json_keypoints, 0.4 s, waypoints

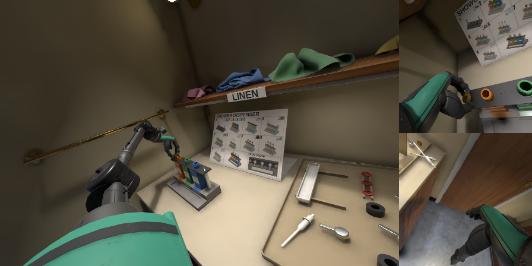R 448 -216 94, 0 0 -100, 100 1 0, 96, tips 15 -12 123, 21 106 124, 4 106 125, -13 107 122, -28 104 102. L 276 859 148, 1 -1 -100, -83 -56 -1, 20, tips 16 -29 124, 24 -63 125, 6 -64 125, -10 -42 56, -22 -41 51. Base. Head 67 9. Camera 175 86 441, 32 91 -27, 88 -39 -27
{"right": {"points": [447.6, -216.3, 213.5, 389.6, -216.8, 93.5, 505.6, -215.7, 93.5], "thumb": [15.0, -12.0, 123.1], "index": [21.1, 105.6, 124.2], "middle": [4.0, 106.3, 125.3], "ring": [-12.5, 106.7, 121.6], "little": [-28.1, 104.4, 102.2]}, "left": {"points": [274.5, 859.5, 268.3, 259.5, 847.6, 148.2, 292.5, 869.7, 148.4], "thumb": [15.6, -28.8, 124.2], "index": [23.8, -62.8, 125.3], "middle": [6.1, -64.4, 125.4], "ring": [-9.9, -41.9, 56.1], "little": [-21.6, -41.4, 50.8]}, "base": [0.0, 0.0, 0.000], "head": [1.169, 0.166]}

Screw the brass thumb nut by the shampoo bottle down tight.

{"right": {"points": [447.2, -216.9, 213.6, 389.1, -217.3, 93.6, 505.1, -216.3, 93.6]}, "left": {"points": [274.3, 859.4, 270.7, 266.0, 837.0, 150.8, 285.3, 879.2, 150.6], "thumb": [15.4, -25.7, 124.3], "index": [23.8, -67.1, 125.4], "middle": [5.8, -67.8, 125.4], "ring": [-10.4, -41.7, 56.5], "little": [-20.9, -40.5, 51.5]}, "base": [-0.1, 0.1, 0.000], "head": [1.168, 0.166]}
